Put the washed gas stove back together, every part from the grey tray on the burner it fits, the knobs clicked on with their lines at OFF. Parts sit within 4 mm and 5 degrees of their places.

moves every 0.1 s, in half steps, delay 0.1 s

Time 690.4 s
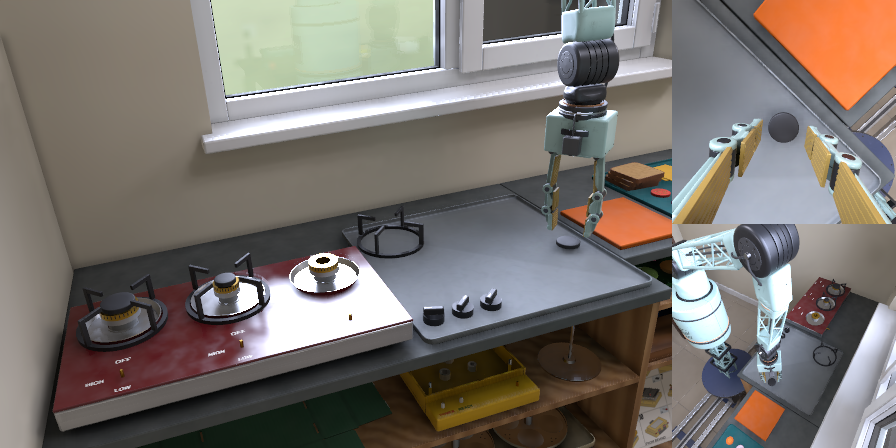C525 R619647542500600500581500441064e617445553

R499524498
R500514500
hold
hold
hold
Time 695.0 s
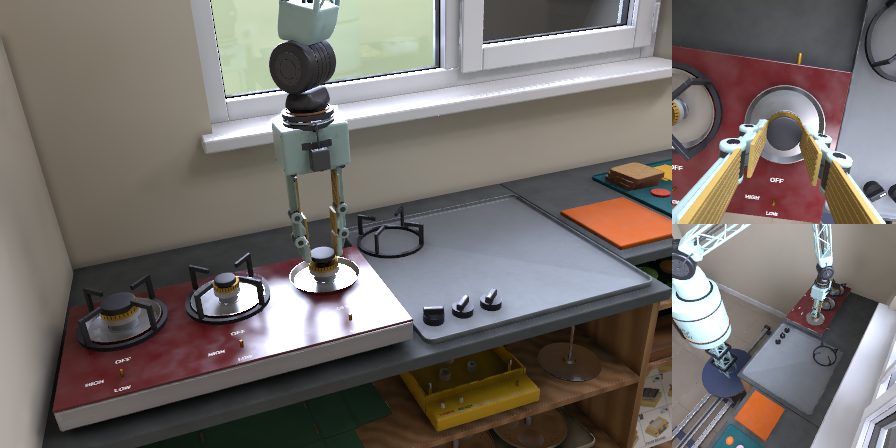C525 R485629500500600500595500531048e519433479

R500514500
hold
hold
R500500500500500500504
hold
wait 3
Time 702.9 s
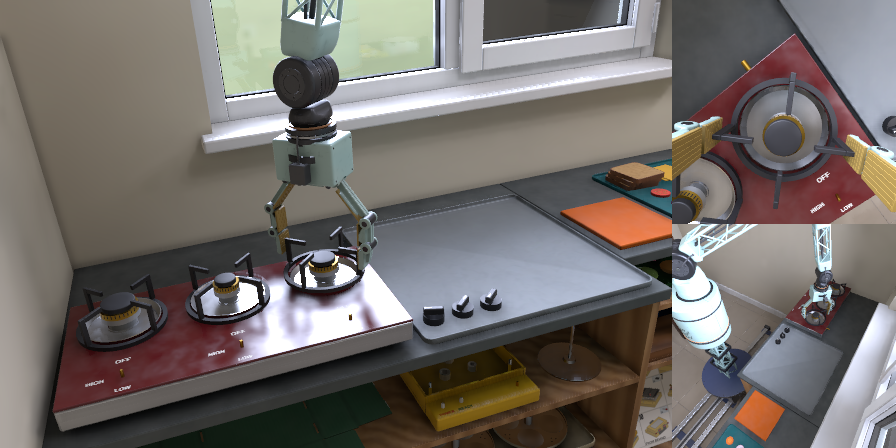C525 R485635500500600500589500454163e517438481

R500510500
R500512500
R500512500
R500510500
R500506500
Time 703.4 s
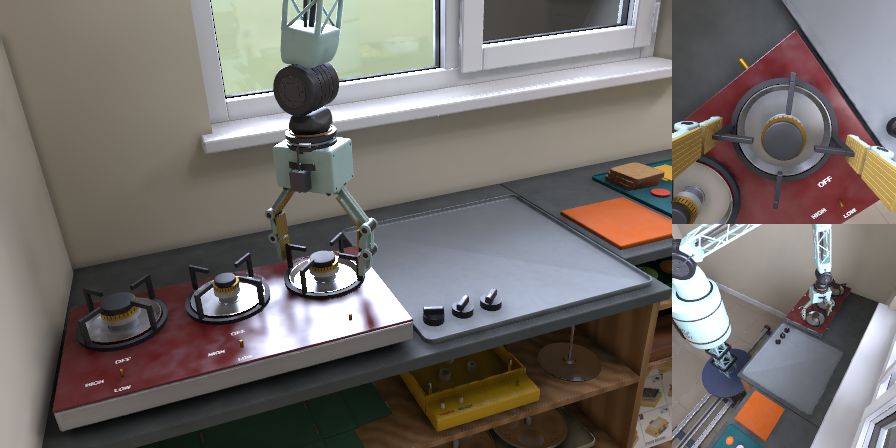C525 R485638500500600500589500454163e516441481

hold
hold
hold
R500500500500500500513
hold
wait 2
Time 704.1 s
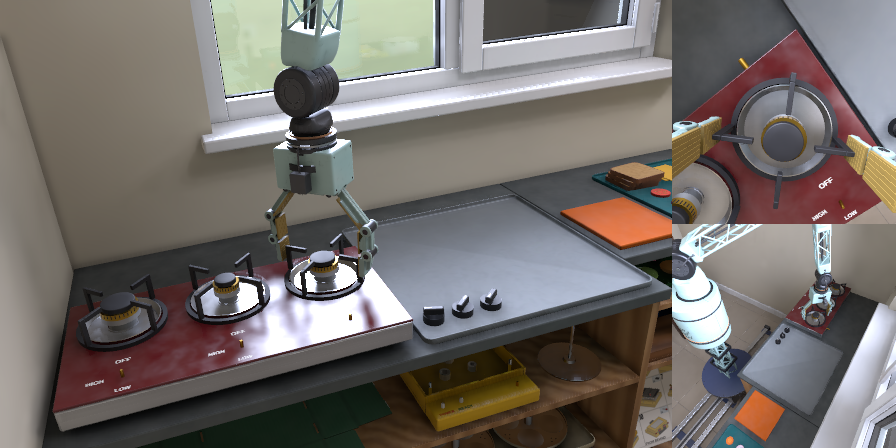C525 R485639500500600500589500454170e515441482

hold
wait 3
R500476500
R503452500
R512428498
R526426494
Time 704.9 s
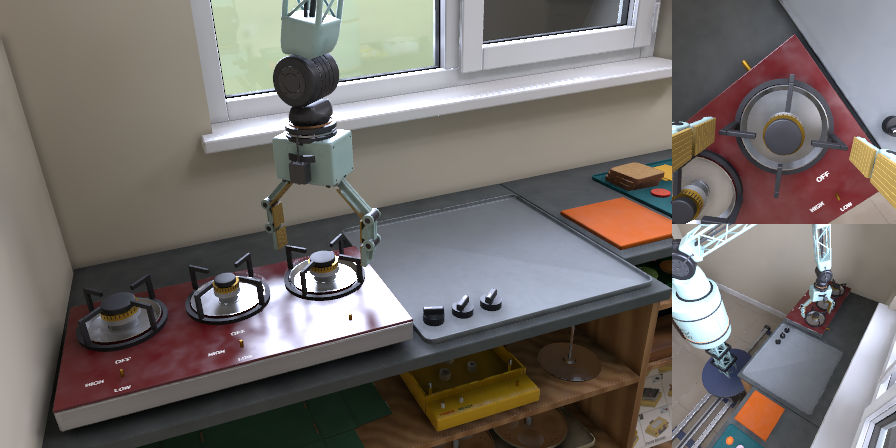C525 R486632500499600501589501454176e517437481

R557440487
R589464478499502498500
R609488474499504498500
R612500472497506497460
R612508472497506497460
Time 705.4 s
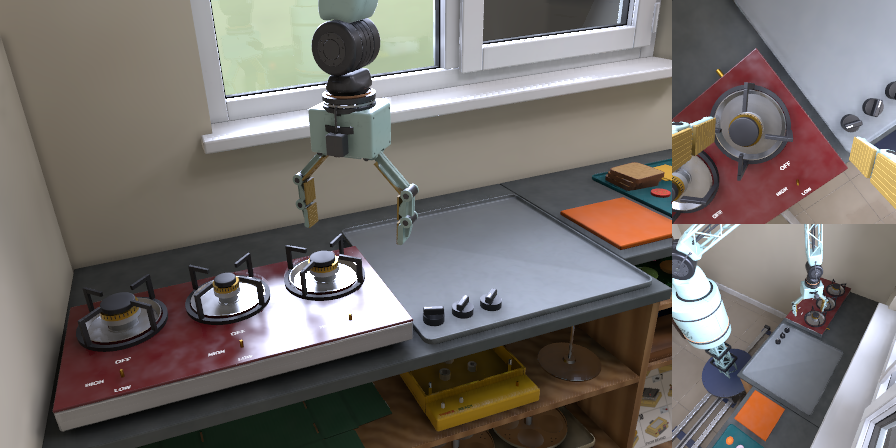C525 R505622495498600501588502453176e527423480

R613514473497506497460
R615518472497504497460
R612522472497504497460
R610530473497504497460
R606540477499506496460
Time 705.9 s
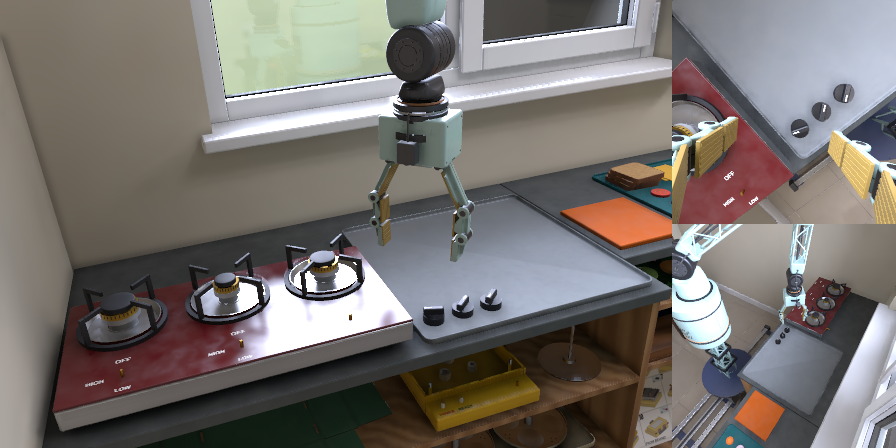C525 R533626488498600501586502449121e533422488

R584556479499504496460
R559570487499502496460
R530568493499500496460
R513556497500500497460
R502530499500500497469
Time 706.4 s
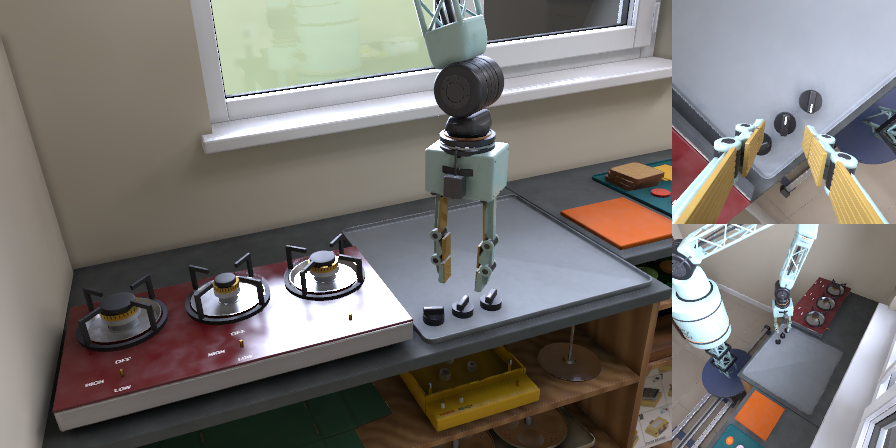C525 R550641484499600500585501447049e531440501

hold
hold
hold
R498518501
R501536502
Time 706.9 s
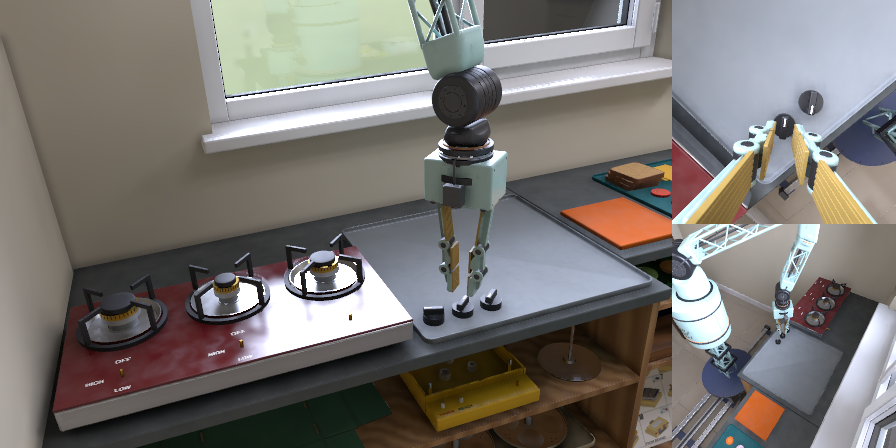C525 R550643484500600500585500447026e529444502

R501544502
R500536500500500500474
R500522500
R500512500
hold
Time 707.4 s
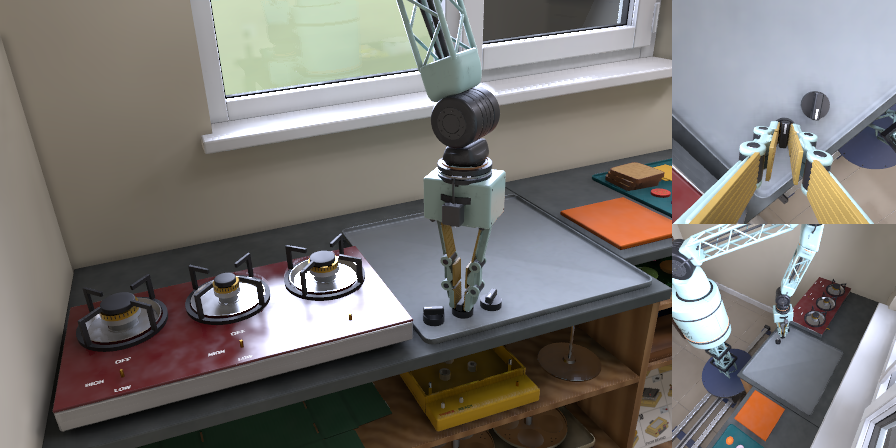C525 R550652485500600500585499447011e526453505

R500502500
hold
hold
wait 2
R500480500
R496456498
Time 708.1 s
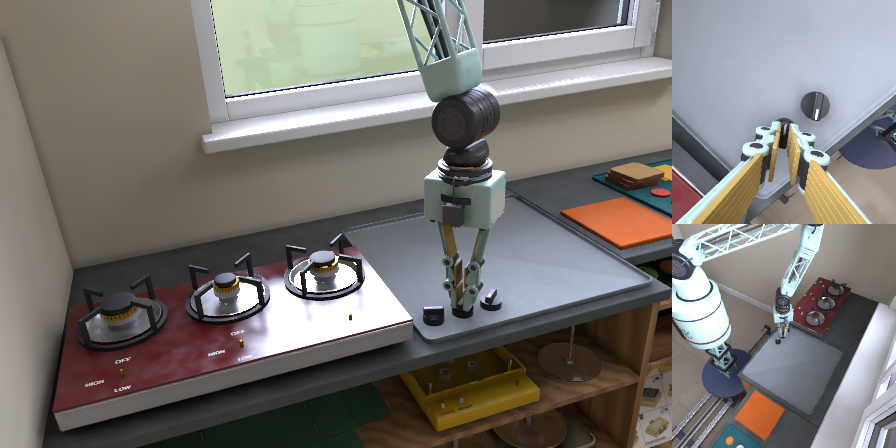C525 R550652484500600500585500447010e526454505

R482432491
R464428485500496500500
R449438480499484498500
R440454475499472498500
R437470474500466500500
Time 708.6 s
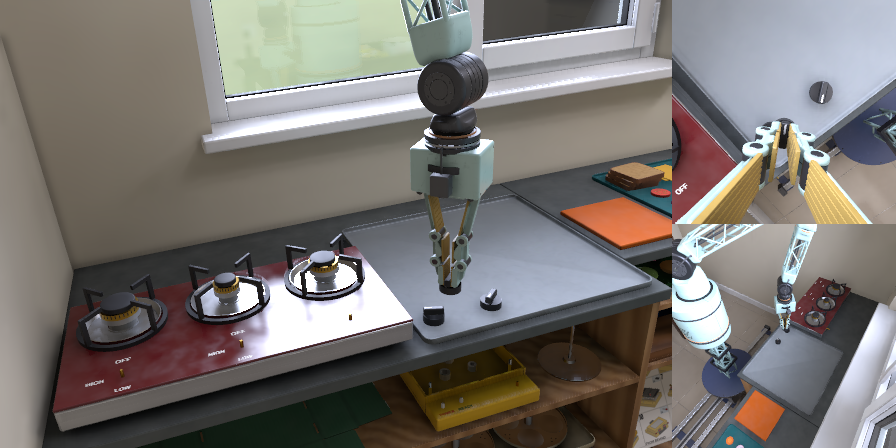C525 R542636481500600500589500454010e527436494

R438476476500464500500
R441480479498462501500
R441482479498462501500
R440484478498462501500
R441486476500464503500
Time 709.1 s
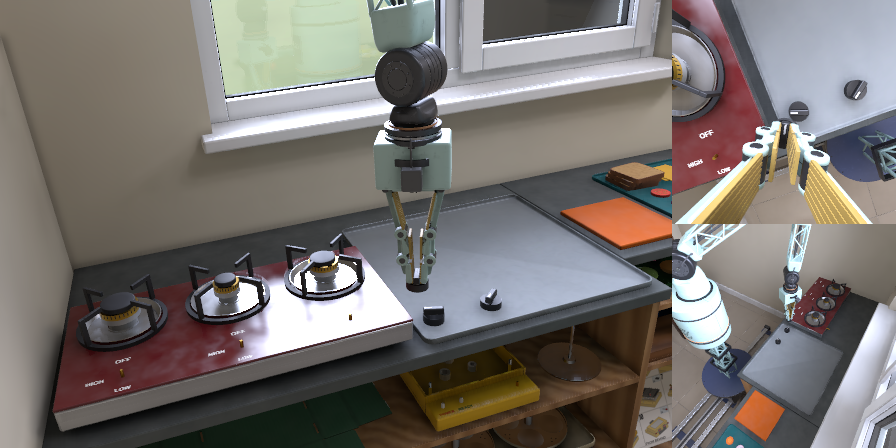C525 R526630475501600500599499485010e522428479

R440488478500464503500
R440488478498464501500
R437490477498462501500
R437496477500464500500
R431506474501470502500
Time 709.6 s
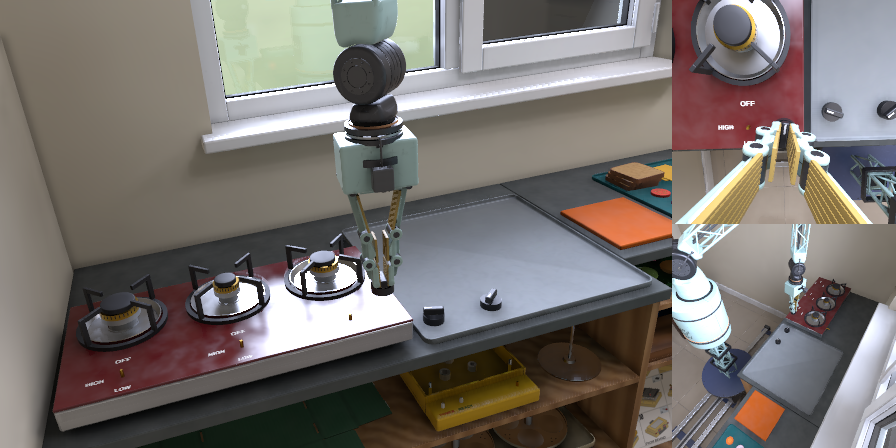C525 R510627469501600500598499518010e518425467

R429516471501478502500
R447528477
R470532486
R491526495
hold
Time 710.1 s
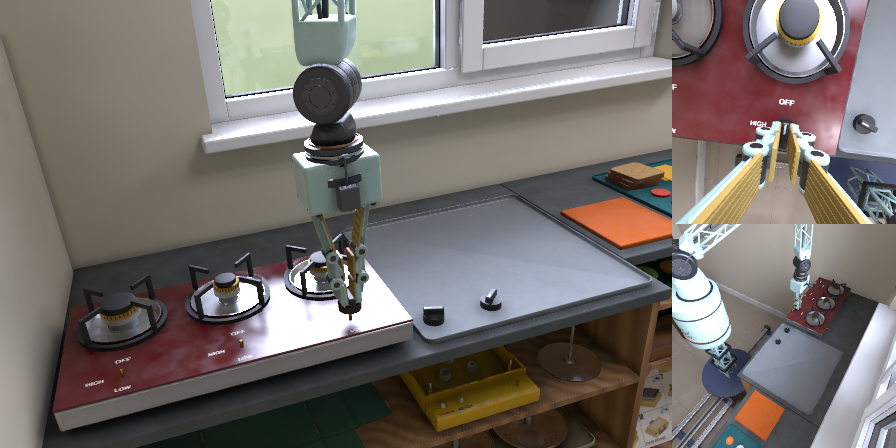C525 R497633464502600500595499531010e510430458

R502500499500500503500
hold
hold
R502504499
R502506499
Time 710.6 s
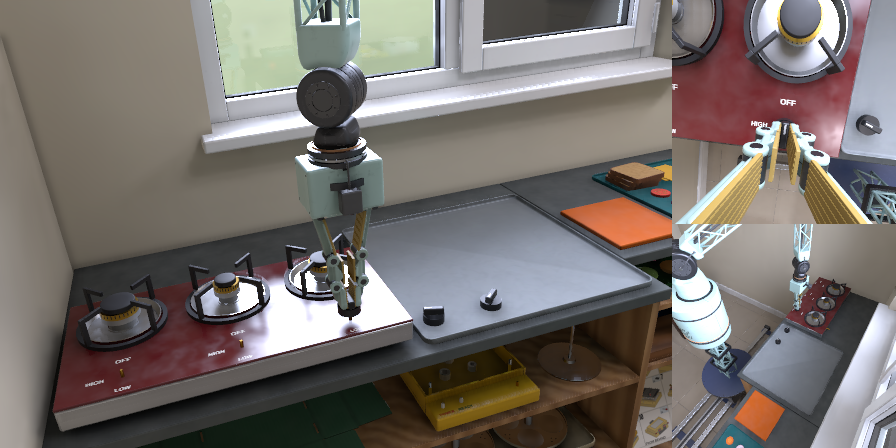C525 R497633464500600500595500531010e510431458

R500508500
R500510500
R500512500
R500514500
R500514500
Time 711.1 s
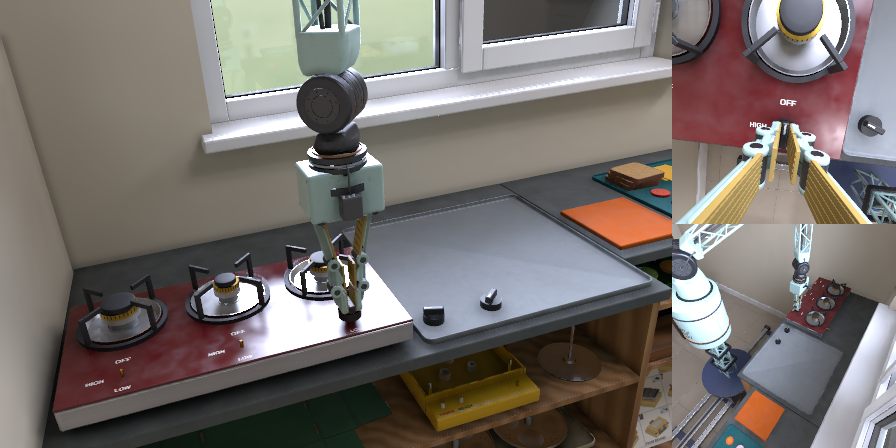C525 R497636464500600500595500531010e509434459

R500512500
R500506500
R500502500
hold
hold
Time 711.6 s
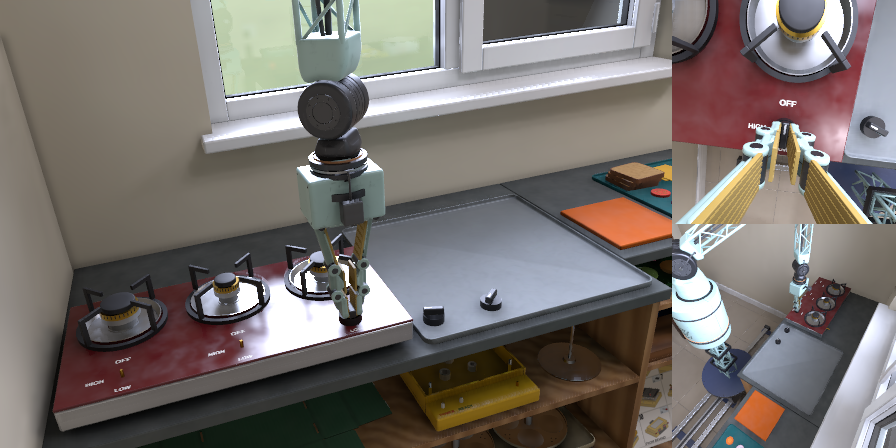C525 R497638464500600500595500531010e508436459

R500510500
R500518500
R500526500
R500532500
hold
hold
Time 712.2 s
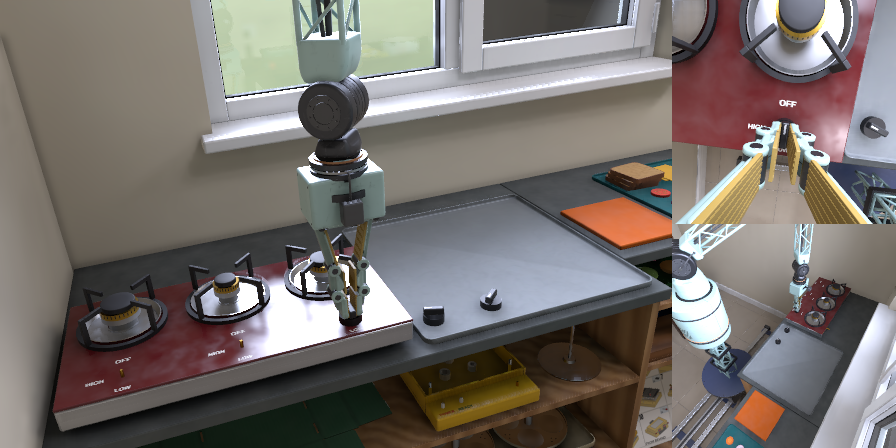C525 R497638464500600500595500531010e507436460

R499514498
R499500498
R500496500
hold
hold
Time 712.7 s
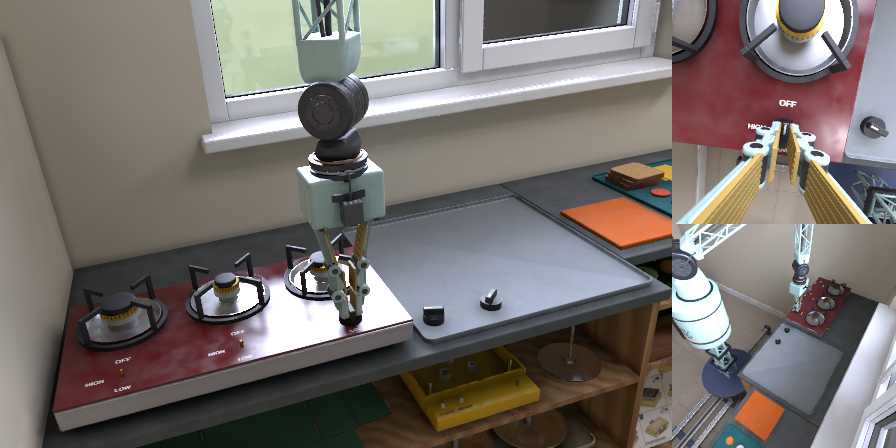C525 R497638464500600500595500531010e508436460

R499496498500500500513
hold
hold
hold
hold
hold
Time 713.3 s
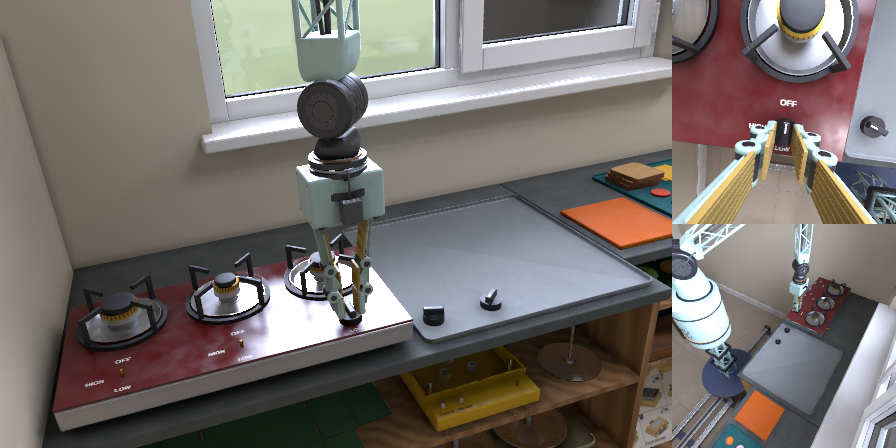C525 R497637463500600500595500531024e508435459

R503478500
R508458504
R525448511500494500500
R544460518500486500500
R546478521500476500500
R543490517499468498503
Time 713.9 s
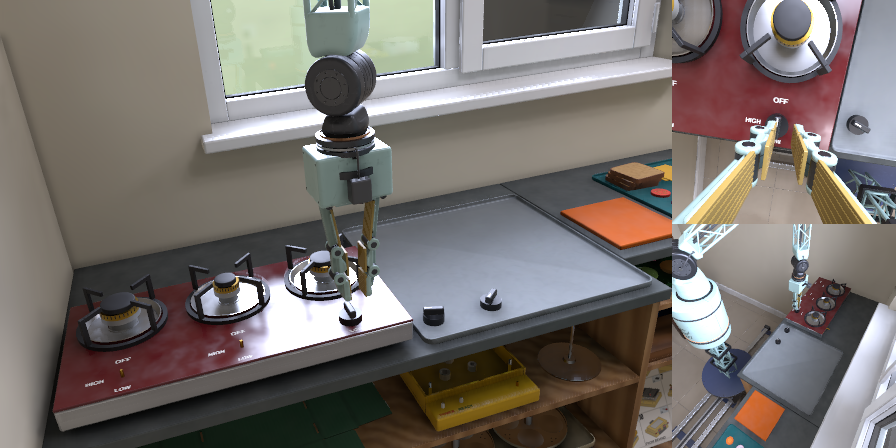C525 R502629465499600500594500535024e514427460

R533500514499464498500
R531502516500462497500
R533504514500462497500
R532504513502462499500
R530504514502462499500
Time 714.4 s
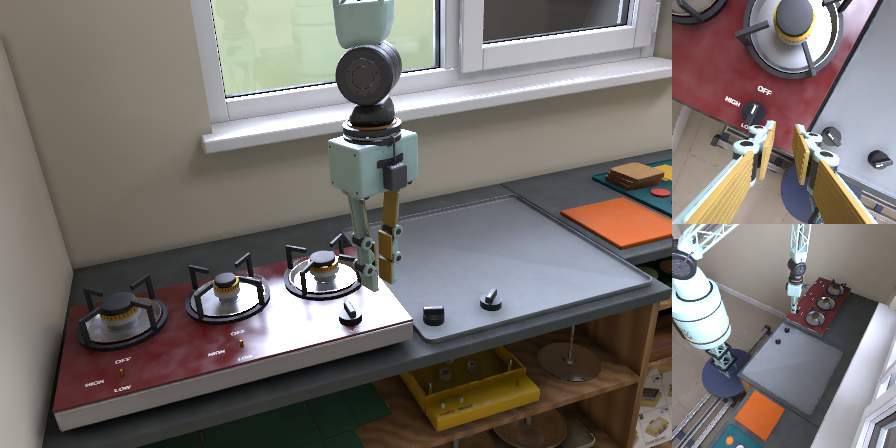C525 R512628469500600499578501563027e518426467

R530504514502462499500
R532508513502464499500
R533510514500464500500
R533510514500462500500
R532510513502462499500
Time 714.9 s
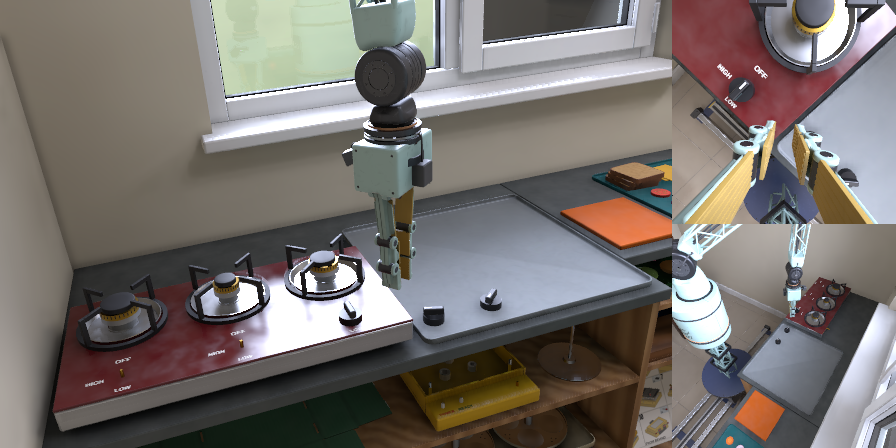C525 R520630473499600500553500585027e520427473

R530512511502462499500
R530512511500462497500
R530514514499462498500
R530516514500464500500
R536528515500468500500
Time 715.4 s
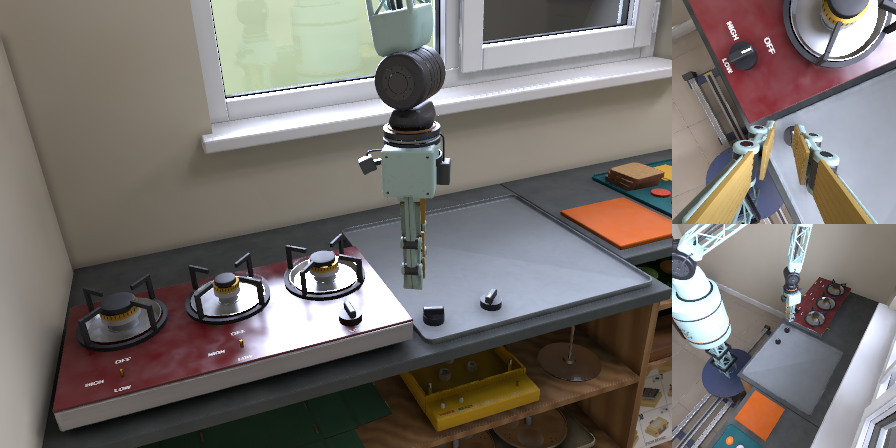C525 R527633476500600500520500598027e522430480

R538538515502476499500
R532546513502486499500
R518542509
R507528502
hold
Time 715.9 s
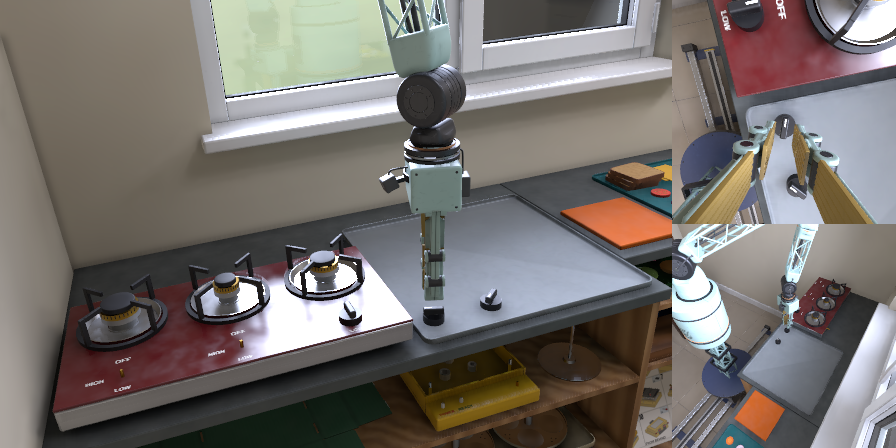C525 R535642480500600500502500600027e521441490

hold
hold
R500518500
R501536502500502500500
R501544502
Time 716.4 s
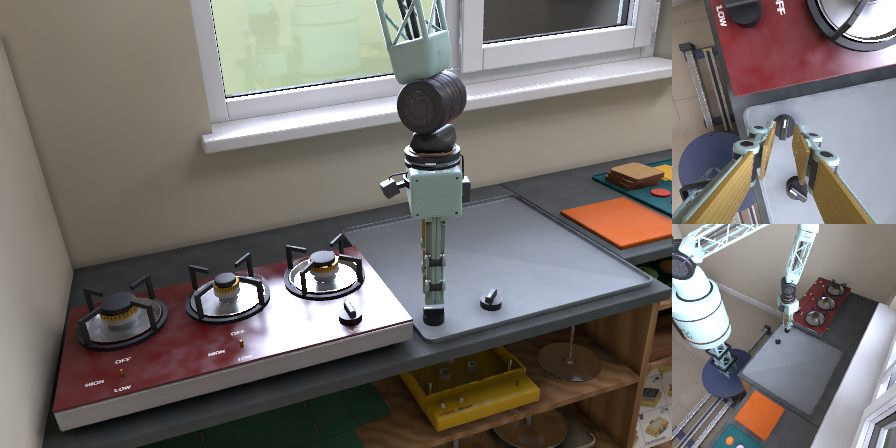C525 R535644480500600500502500600027e520443490

R500536500500500500473
R499522498
R498512501
hold
hold
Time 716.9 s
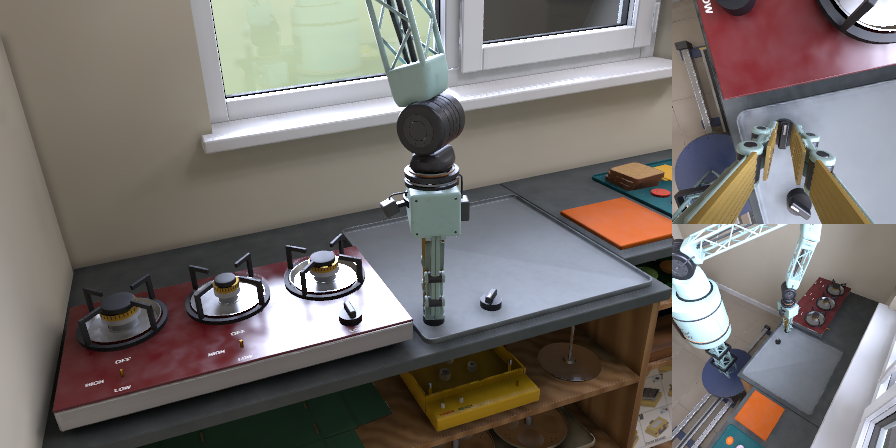C525 R535652480501600500503500600014e517452492

hold
hold
hold
R499476498
R496448498500502500500
